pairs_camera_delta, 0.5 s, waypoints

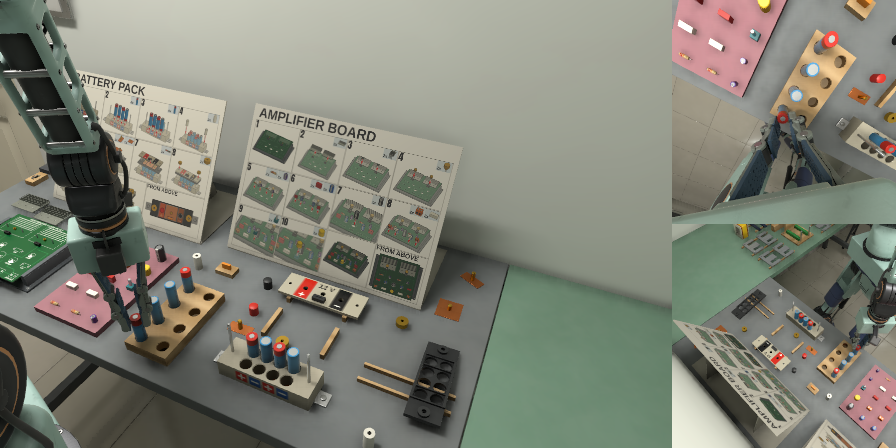R -319 144 798, -1 80 59, 94 -20 29, 17. Base. Camera 675, 2 -80 -59

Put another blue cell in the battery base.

position x=+0 y=-17 z=-13 rotation rx=-0.1 ry=-0.2 rz=+0.3 grip=-8 | base forward=-1 left=+0 turn_left=+0.0
